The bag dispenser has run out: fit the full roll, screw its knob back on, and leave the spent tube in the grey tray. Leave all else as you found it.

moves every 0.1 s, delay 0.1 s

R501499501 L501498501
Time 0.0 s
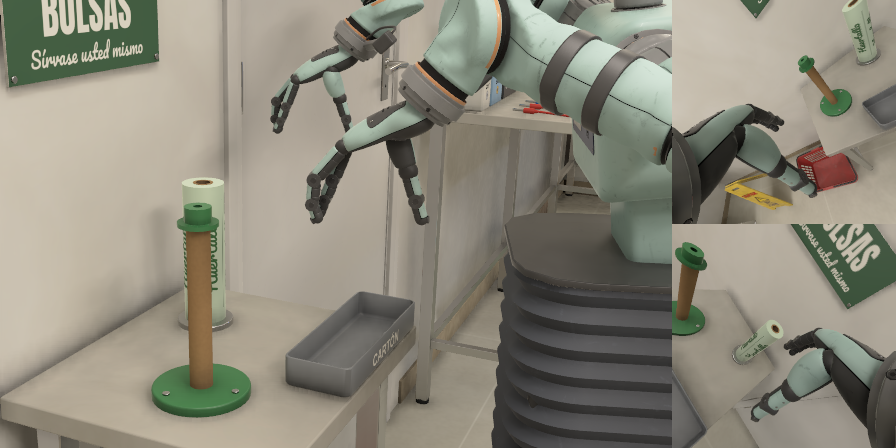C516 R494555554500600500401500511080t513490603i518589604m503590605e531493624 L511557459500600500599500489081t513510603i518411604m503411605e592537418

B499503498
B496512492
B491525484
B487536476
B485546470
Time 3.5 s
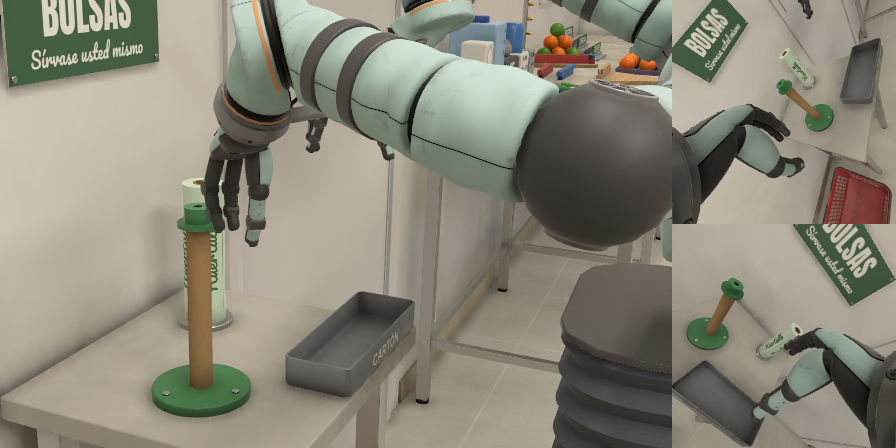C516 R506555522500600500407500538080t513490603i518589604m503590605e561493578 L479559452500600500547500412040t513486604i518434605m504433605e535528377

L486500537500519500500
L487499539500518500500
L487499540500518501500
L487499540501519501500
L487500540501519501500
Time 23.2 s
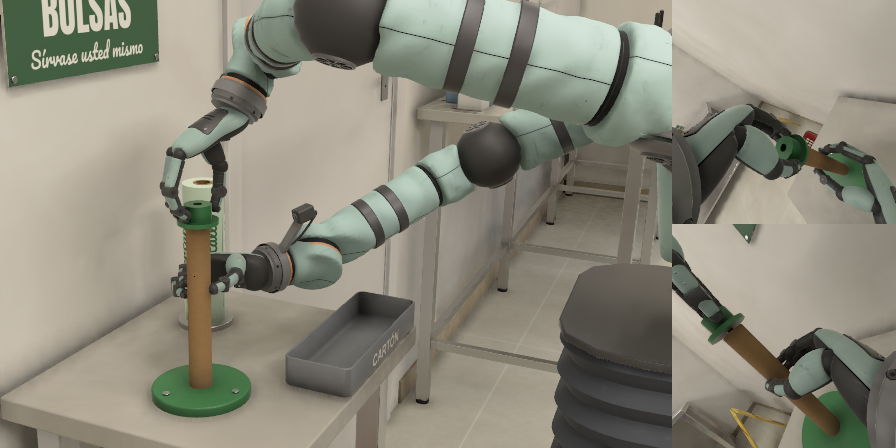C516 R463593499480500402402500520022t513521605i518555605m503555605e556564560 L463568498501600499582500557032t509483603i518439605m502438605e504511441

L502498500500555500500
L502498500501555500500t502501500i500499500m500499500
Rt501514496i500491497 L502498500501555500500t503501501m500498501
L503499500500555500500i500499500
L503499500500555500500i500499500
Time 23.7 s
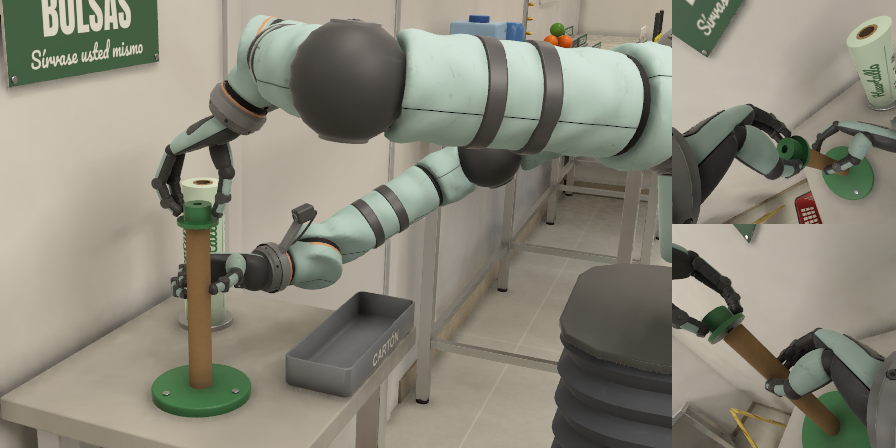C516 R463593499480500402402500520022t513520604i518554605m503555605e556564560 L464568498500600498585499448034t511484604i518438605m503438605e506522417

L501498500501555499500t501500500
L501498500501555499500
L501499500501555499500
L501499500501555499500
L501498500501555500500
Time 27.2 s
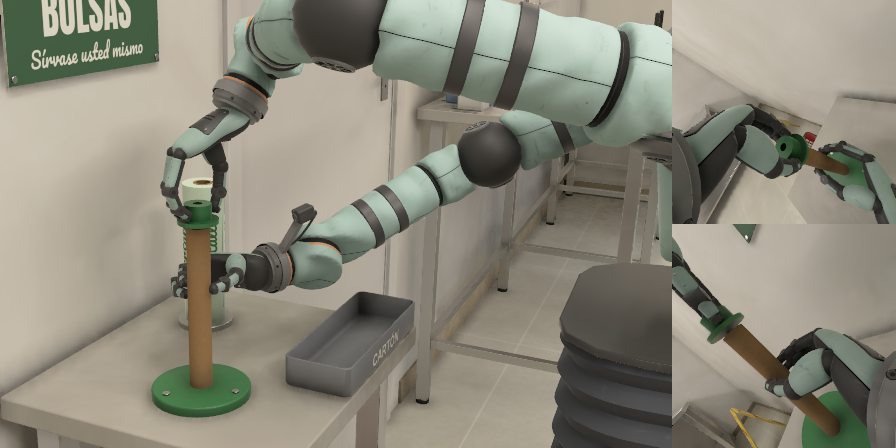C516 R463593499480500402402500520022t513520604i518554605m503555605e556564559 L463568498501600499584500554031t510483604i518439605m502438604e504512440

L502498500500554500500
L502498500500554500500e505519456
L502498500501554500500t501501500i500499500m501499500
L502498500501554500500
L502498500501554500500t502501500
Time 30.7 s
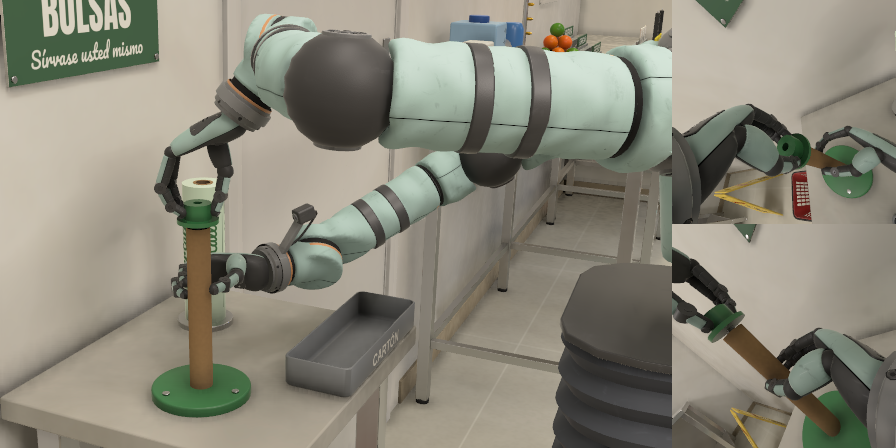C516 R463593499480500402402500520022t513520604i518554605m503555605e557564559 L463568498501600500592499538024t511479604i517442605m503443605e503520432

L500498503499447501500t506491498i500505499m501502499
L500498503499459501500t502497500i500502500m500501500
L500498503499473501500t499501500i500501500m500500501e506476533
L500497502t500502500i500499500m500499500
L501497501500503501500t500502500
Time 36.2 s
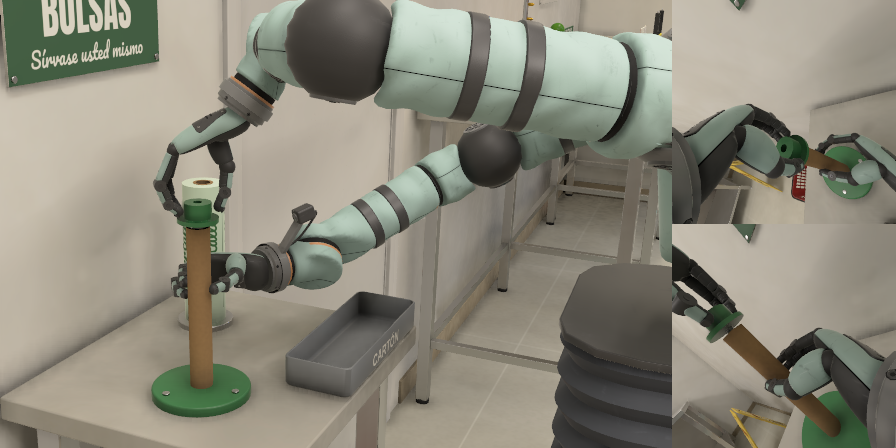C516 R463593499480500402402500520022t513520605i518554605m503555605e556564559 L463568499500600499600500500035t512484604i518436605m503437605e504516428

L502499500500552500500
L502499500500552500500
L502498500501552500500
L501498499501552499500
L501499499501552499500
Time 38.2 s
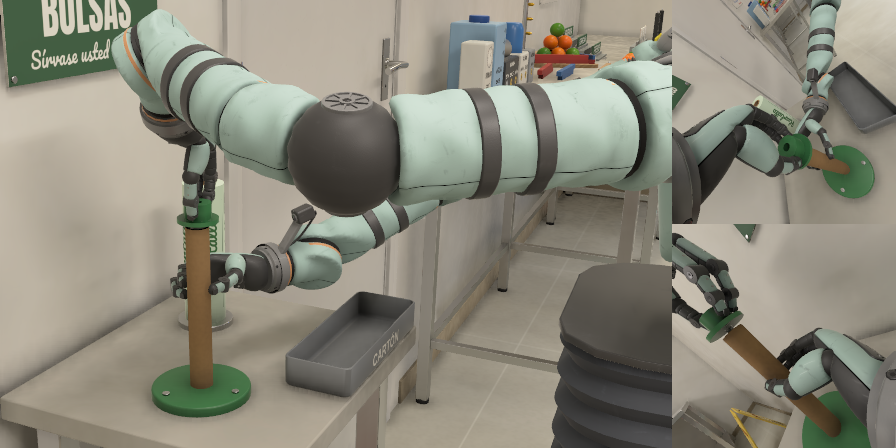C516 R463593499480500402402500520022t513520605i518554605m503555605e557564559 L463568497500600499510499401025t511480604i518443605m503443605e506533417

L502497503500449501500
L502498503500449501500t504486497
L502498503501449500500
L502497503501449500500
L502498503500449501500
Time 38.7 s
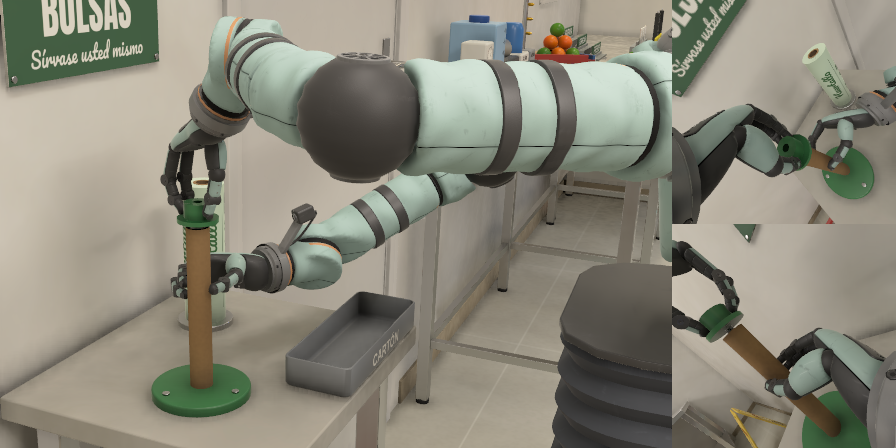C516 R463593499480500402402500520022t513520605i518554605m503555605e557564559 L463568498501600500587499451024t509480604i517443605m503443605e507524416

L501498503499449501500
L501497503499449501500t507487497i500507498
Rt500515496i499492498 L501498503500449501500e493480546
L501498503499449501500
L501497502499449501500t507489498
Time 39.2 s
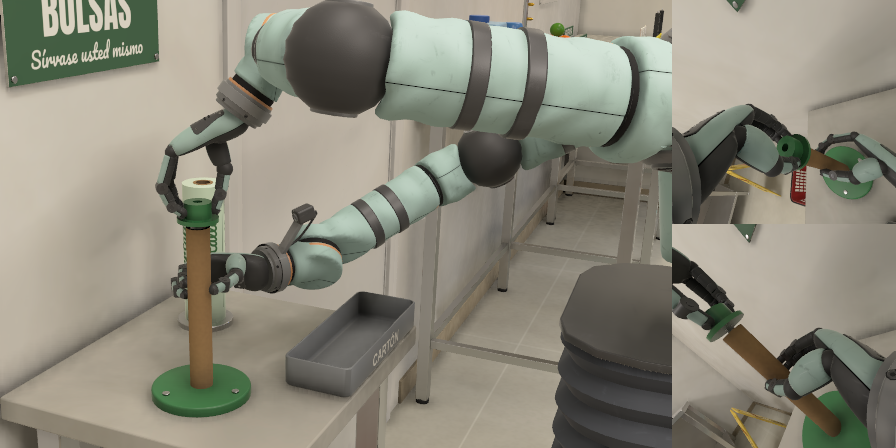C516 R463593499480500402402500520022t513520604i517555605m503555605e556564560 L463568498501600500590499543024t510479604i517442605m503443605e504514436

L501497503499457501500t503495499i500504499m500503499
L501497503499468501500t499501500i500501500m500501500e505485535
L501497502499483501500t499502500i500499500m500499500
L501497501500497500500t500503500
L502498501500516500500t500503500i500499500m500499499
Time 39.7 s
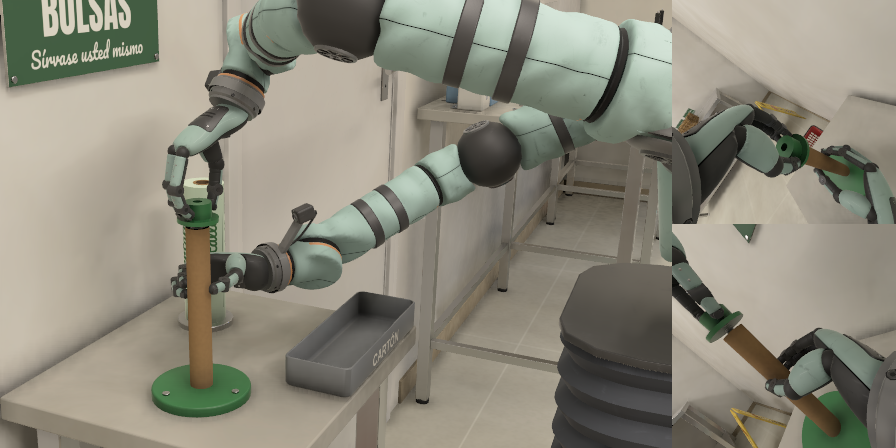C516 R463593499480500402402500520022t513520604i517555605m503555605e557564559 L463567498500600500561500579029t509481604i518440605m503439606e505508449

L502498501500536500500t500504500i500497500m500498499
L502498500500547500500
L501499500500549500500
L501499500500549500500t501501500i499500500m501499500
L502499500500550500500t502500500i500501500
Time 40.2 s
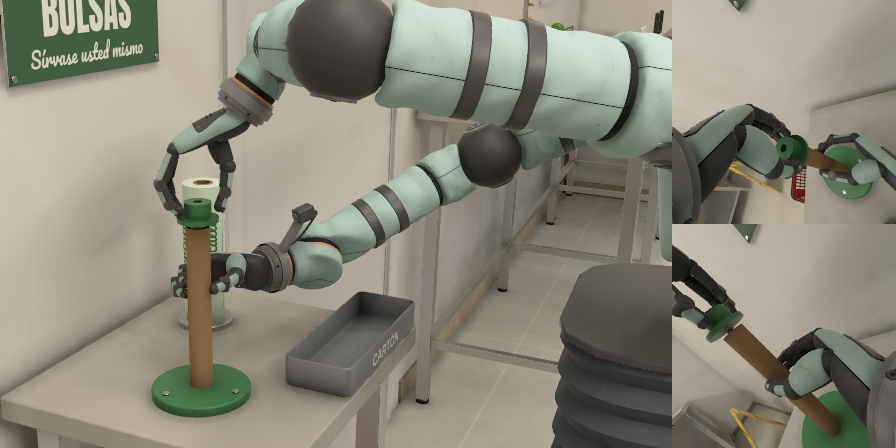C516 R463593499480500402402500520022t513520604i517555605m503555605e557564559 L463567499500600499600500500035t510485604i517437605m503437605e504517428

L502499500500550500500t502500500i501500500
L502499500501550500500t502500500i500499500
L502499500501550499500i500499500
L501499499500549499500i500501500m500501500
L500498500501541500500t501496500i500505500m500505500
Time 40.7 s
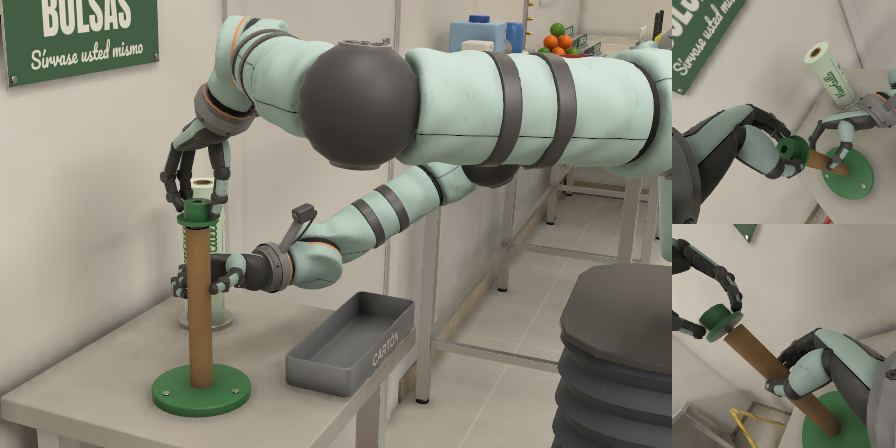C516 R463593499480500402402500520022t513520604i517555605m503555605e556564559 L464568498500600499566499425035t512484604i518437605m504437605e508525413

L500498500501531500500
L501499500501517500500i500505500m500505500
L502499501500503500500t500499500i500501500m500499500
L501499501500483500500t500494499i500502499m500500499
L501499501500463500500t500491498i500504498m500501499
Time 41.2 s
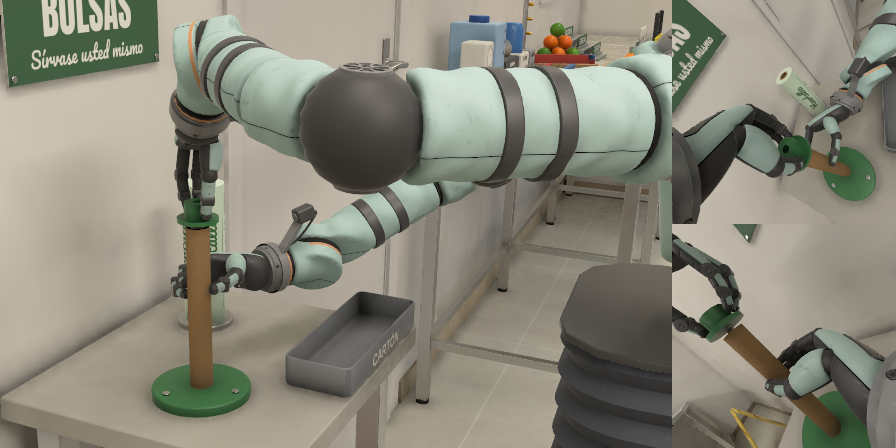C516 R463593499480500402402500520022t513520604i517555605m503555605e557564559 L463568498500600500552500414028t513482604i518443605m504441605e508526412

L501498501500453500500t501491498i500504499
L501498502500450500500t502491498i500505499
L501498503500450500500t503490498i499506499m500503499
L501497503500450501500e491483535
L500497502499449501500t504488498i499508498m500505499
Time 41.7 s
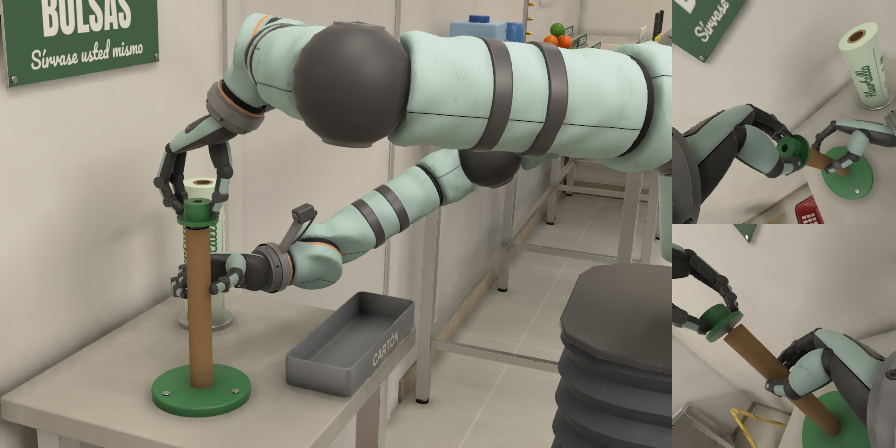C516 R463593499480500402402500520022t513520604i517555605m503555605e556564559 L463568498500600500599500488026t511480604i517443605m503441604e505518422

L500497502499450500500
L501497502499450500500t505488498
L501497501499450501500
L501497501499458501500
L501496502499469501500
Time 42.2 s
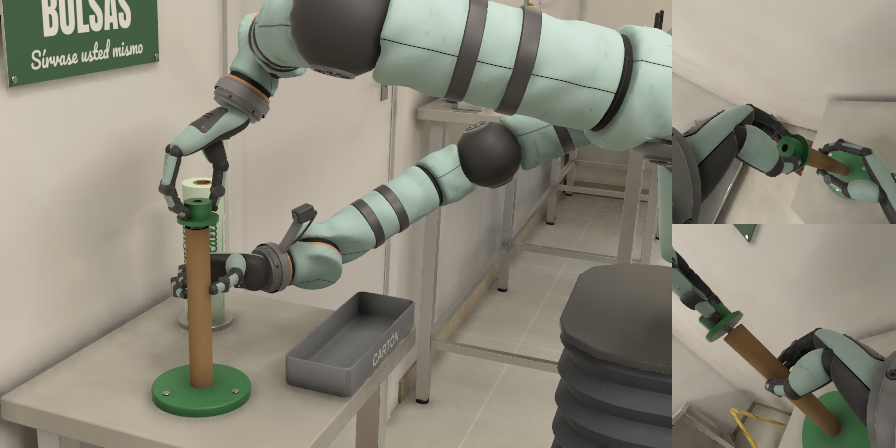C516 R463593499480500402402500520022t513520604i517555605m503555605e556564559 L463567498500600500571500570025t511480604i517443605m503441605e505509445

L501495502499482501500
L502494502500492500500
hold
hold
L501489502e503492504
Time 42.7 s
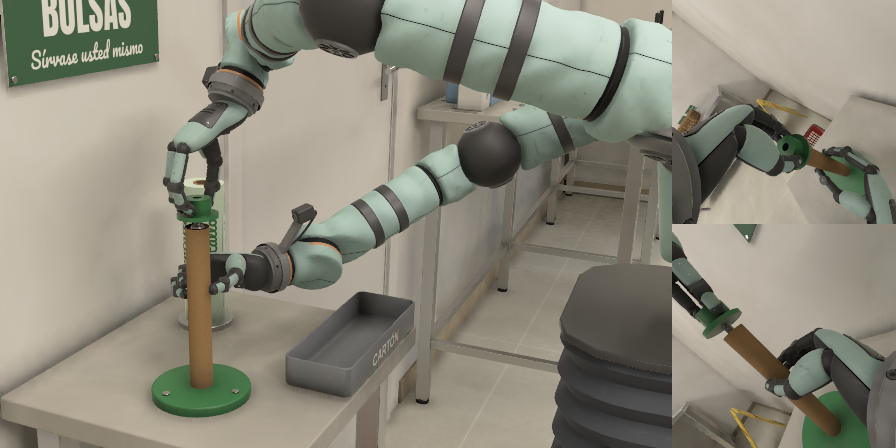C516 R463593499480500402402500520022t513520604i517555605m503555605e556564559 L463566498500600500558500581025t513479604i517442605m503441605e506507450

Rt499513497i500492498 L502482501500501500500t502491498i500508498e504485505
Rt499512497i500493498 L505478499500504500500i500509498
L509479495500508500500t500493498i500507498m500503499
Rt499511497 L512484490500513500500
Ri500494498 L515489486499517500500t500491498
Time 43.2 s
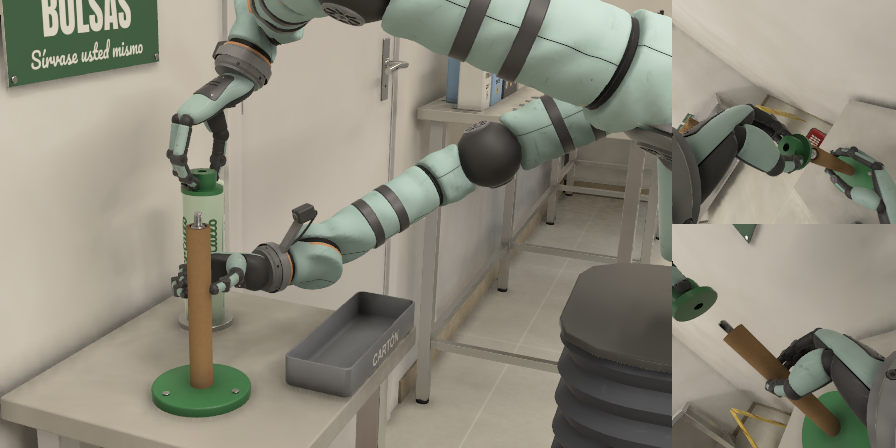C516 R463593499480500402402500520022t512520604i517555605m503555605e556564559 L465557496500600500568500573025t514481604i518443605m503443605e508499444

Rm501496498 L517491485499518500500i500506499
R502496500t500511498 L517491486500518500500
R502484500 L517491487500518499500
R502470501 L517491487500517499500
R503458501 L517491486500517500500
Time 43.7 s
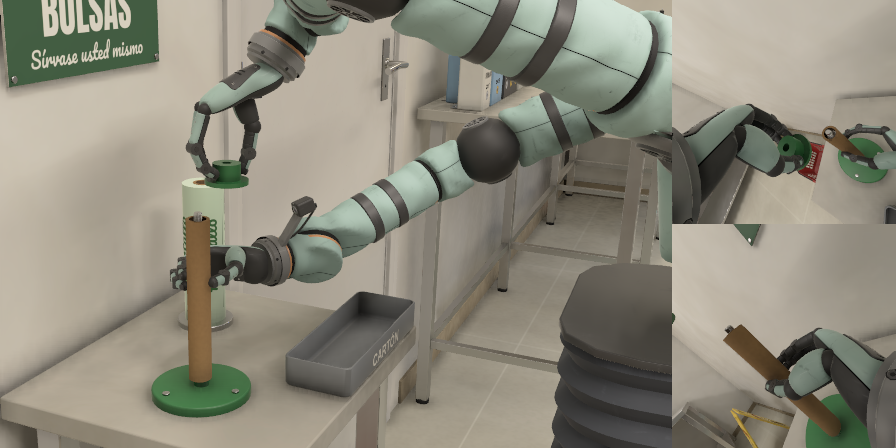C516 R462587499480500402402500520022t512520605i517554605m504555605e556561564 L474553488499600500589501546025t513480604i518443605m503443605e510498426

R503451501 L517491486499518500500
R503449501 L517491486499518499500t500492499
R503449500 L517492487500518499500e508512470
R502448500i500495499 L516492487500518499500e509514469
R502449501 L516491486500517500500e512509472
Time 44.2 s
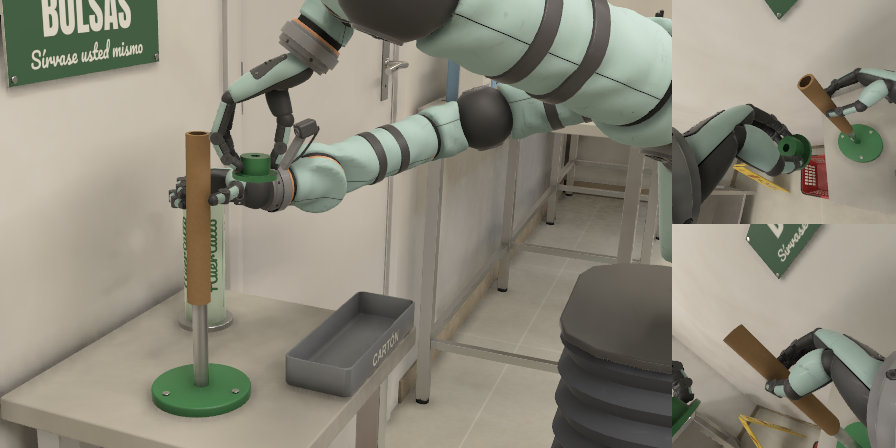C516 R463560499480500402402500520022t512520605i517555605m504555605e556552576 L482549480499600500599501513025t513481605i518443605m503443605e514502408

R502449501 L515492488500515500500e513504476
R503450500 L512494491500512499500e511502483
R503457500 L507496496499507499500t500493498i499504499m501501499
R502465501 Lt500494499m501501500
R502480501
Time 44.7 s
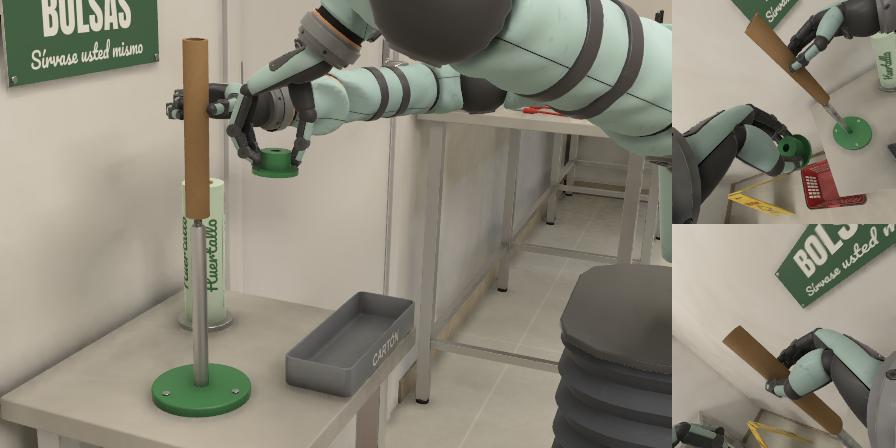C516 R463537499480500402402500520022t512520605i517555605m504555605e554539580 L487547475500600499600500495026t513481604i517443605m504442605e519503400

R502492501 L501498501i500504499
hold
Rt502510498m499496499
hold
R503499500
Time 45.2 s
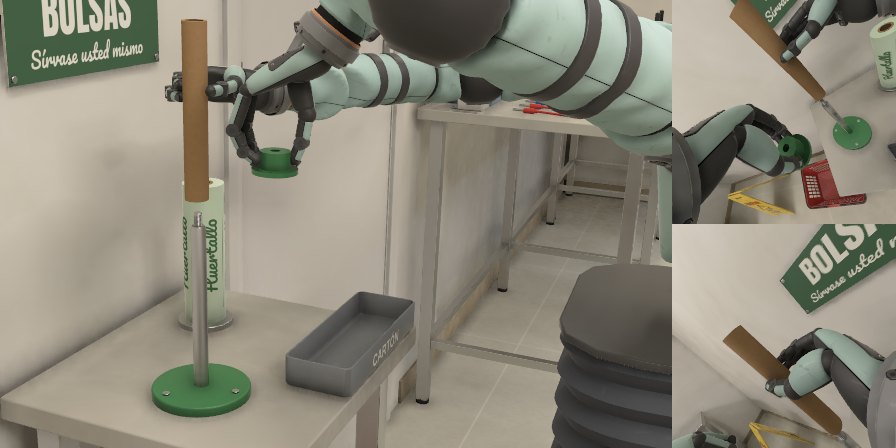C516 R463535499480500402402500520022t513520605i517555605m503555605e554538580 L486547475500600499600500495026t513481604i518443605m504442605e519503400

L503498501
L503497501
hold
L502498501
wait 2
R513496506504501499500t500512497i500493498m501495499
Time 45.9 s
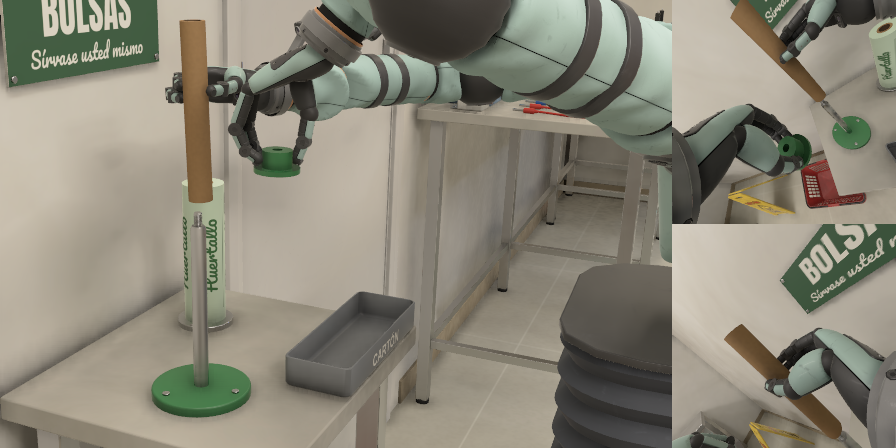C516 R463535499480500402402500520022t513520605i517555605m503555605e554539580 L487547475500600499600500495026t513481604i518443605m504442605e519502400

R526493513509501498500t501514496i500491497m501495498
R539492519512501497500t501515496e518492535
R548492521513500496500e522483540
R553495521513500496500e525481539
R552500519513500496500
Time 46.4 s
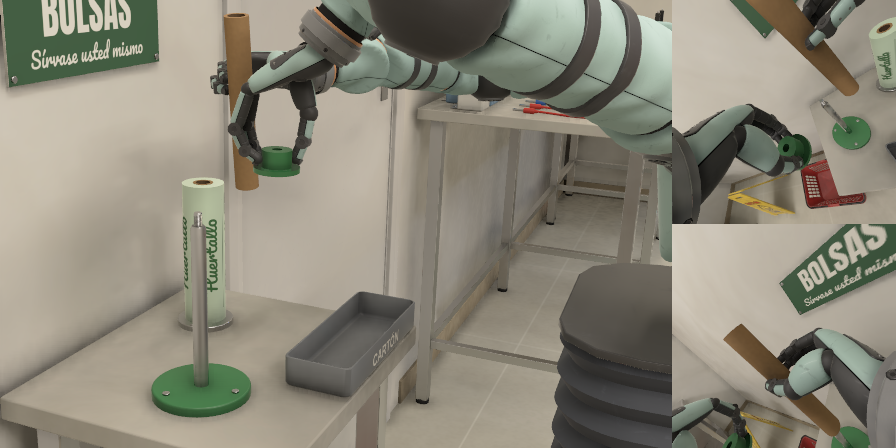C516 R483533508478522405403502523022t513520604i518555605m504555605e565536598 L487547476500600499600500495026t513481604i518443605m504442605e519502400

R545509516514500495500 L501498500
R537519513517500494500
R527526510518500494500
R520530508518500495500
R515533507519501495500
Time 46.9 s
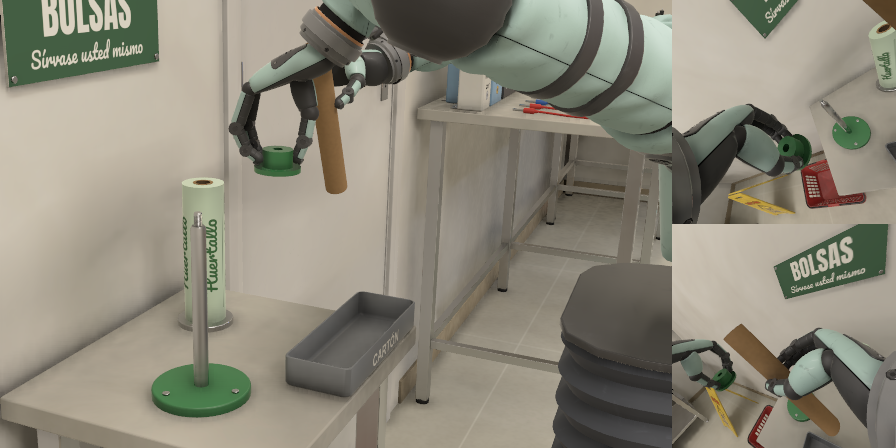C516 R501545515480550416403504525022t513520604i518555605m504555605e574527607 L487547476500600499600500495026t513481604i518443605m504442605e519502400

R512534506519501494500
R509535505518501494500
R507536504518501494500
R506537504519501494500
R505537503519501495500
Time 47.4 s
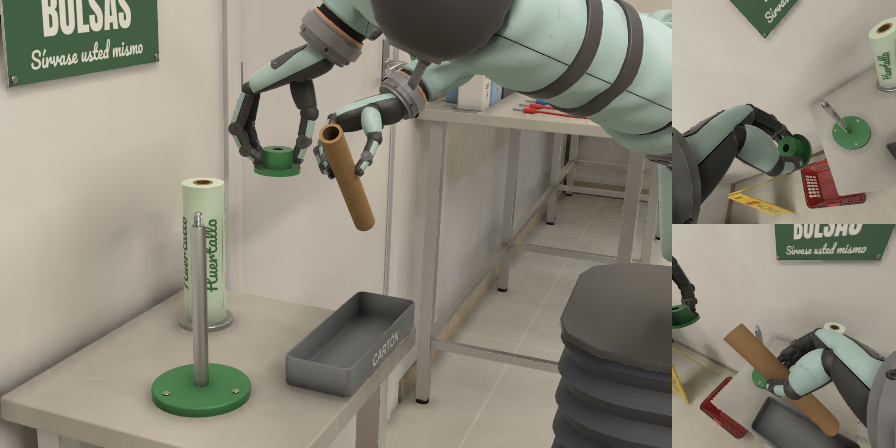C516 R505565518485575436405506529022t513520604i518555605m504555605e570522603 L487547476500600499600500495026t513481604i518443605m504442605e519502400

R504537503518501495500
R504537503518502494500
R504538503518502495500
R504538503518501495500
R504538503518501495500
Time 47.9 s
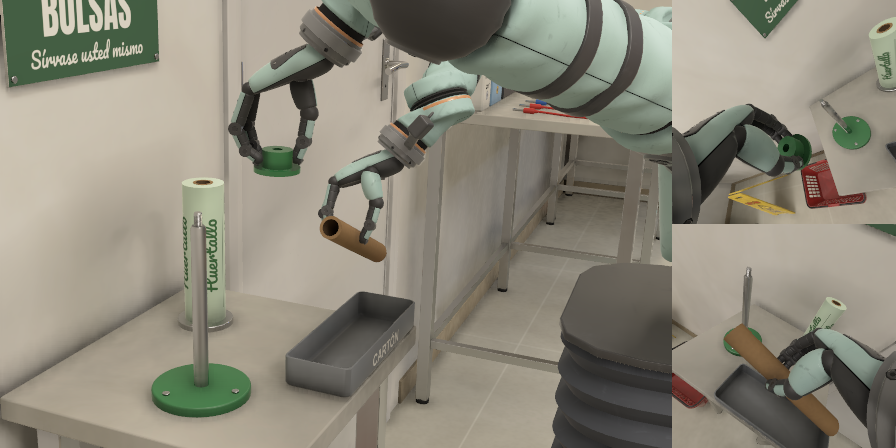C516 R507589521495595468406506534022t513520604i518555605m504555605e560522592 L487547475500600499600500495026t513481604i518443605m504442605e519502400

R504537503518502495500
R503530502515501496500
R503522502511501497500
R503512501506501498500
hold
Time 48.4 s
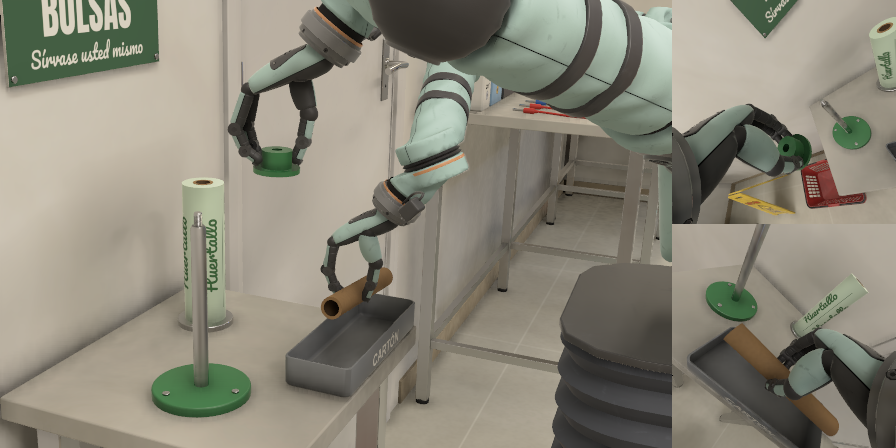C516 R508605523502600491407505537022t513520604i518555605m504555605e553524579 L487547475500600499600500495026t513481604i518443605m504442605e519502400

Lt502494499i500503500m500502499
hold
hold
hold
hold
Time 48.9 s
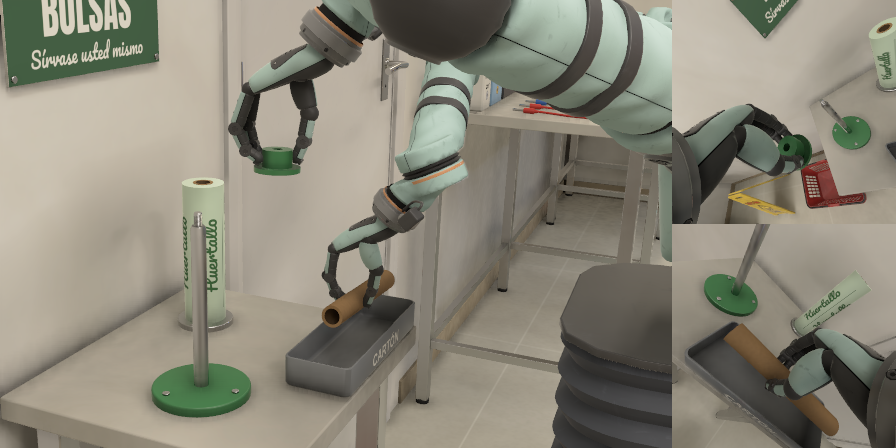C516 R508605523502600491407505537022t513520604i518555605m504555605e553524579 L487547475500600499600500495026t514481605i518442606m504442605e519502400

R502497500
hold
hold
Lt499494499i500504499
hold
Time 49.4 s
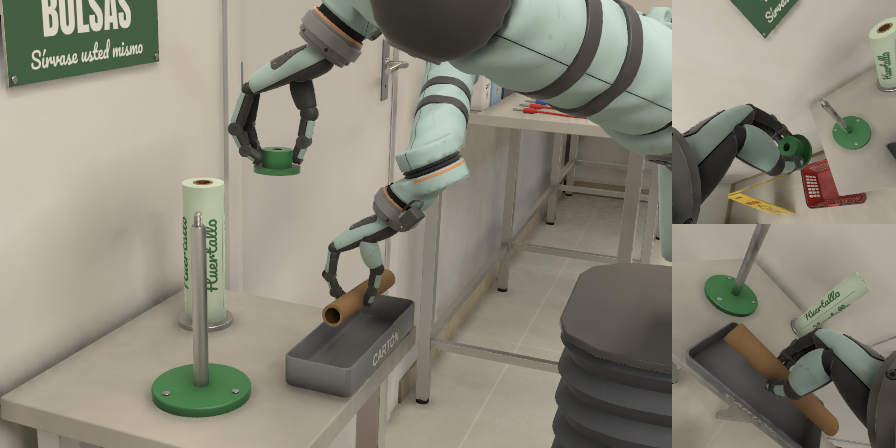C516 R509604522502600491407505537022t513520604i518555605m504555605e553524579 L487547475500600499600500495026t513481605i518443606m504442605e519502400

R501503501
R501511500502501499500
R501519500
R501524500502501500500e495511487
R501524500e495509486
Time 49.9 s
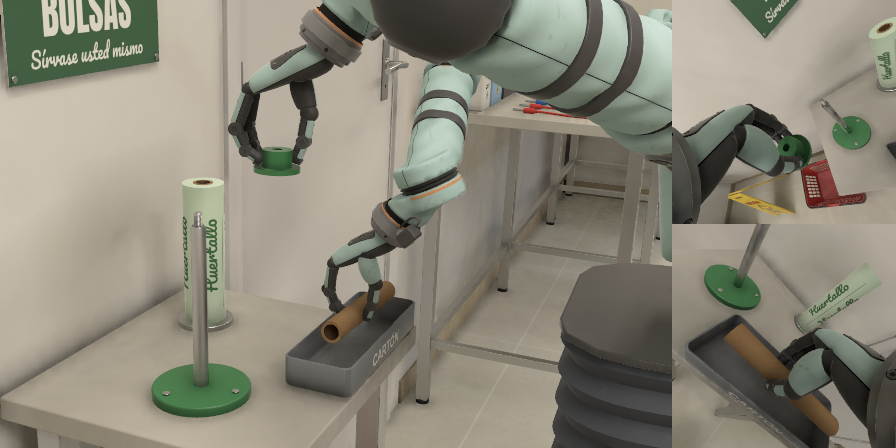C516 R509613522503600494408505539022t513520604i518555605m504555605e551528576 L487547475500600499600500495026t513481604i518443605m504442605e519502400

R501520501e498511492
R501514501t501508498i500496499m500497499
R501506501t499500500i500499500m500499500
Rt500499500i500501500m500501500
Rt500499500i500502500m500502500
